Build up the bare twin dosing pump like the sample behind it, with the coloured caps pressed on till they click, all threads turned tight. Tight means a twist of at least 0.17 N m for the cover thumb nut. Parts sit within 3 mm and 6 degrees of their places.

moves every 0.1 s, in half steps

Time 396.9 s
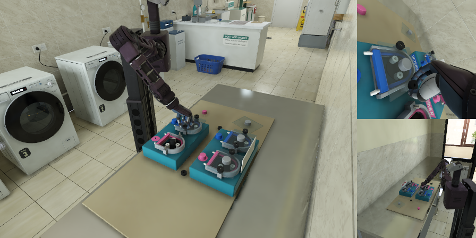C533 R505642458499598479600500498017t512523604i520554605m505553605r492536547l482535543e444545479

Rt500499500i500501500m500501500
Rt500497500i500504500m501504500
Rt500496500i500506500m500507500
Rt501495500i500507500m500507500r500498502l500499501
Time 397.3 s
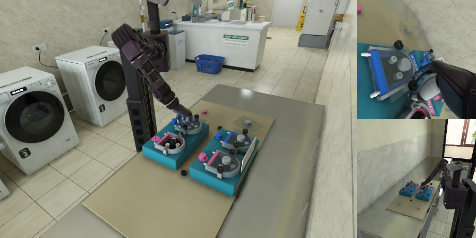C533 R505642458500598479600500497026t512519604i520558605m506558605r492536547l482535543e447544479

Rt501497500i500504500r500498505l500498505
Rr500499504l500499503
Rr500500503
Rr500500502l500500501
hold
Rt500501500r500500502
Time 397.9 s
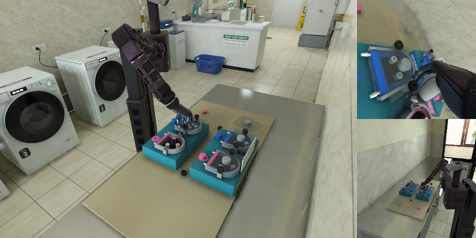C533 R505642458499598479600500497031t513517604i520561605m506561605r492534552l482533547e447544479

Rl501500501
Rr500500502l501500501
R502498501506500500500l500500501
R502498499518502499500r500500502l500500501
R501498498527502499500l500500501
